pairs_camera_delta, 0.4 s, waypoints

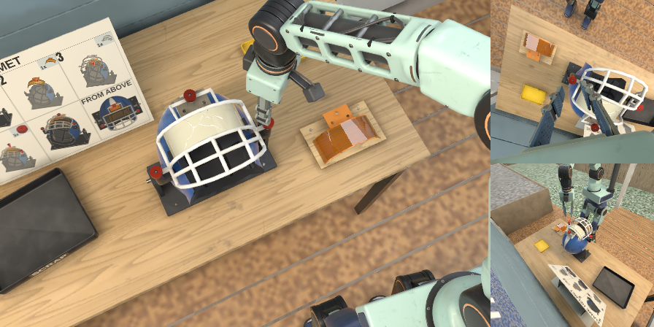R 47 -110 991, 0 31 95, -44 85 -28, 40. Base. Camera 1976, 0 -31 -95

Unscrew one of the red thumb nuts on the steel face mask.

position x=+0 y=+3 z=+10 | base forward=+0 left=+0 turn_left=+0.0
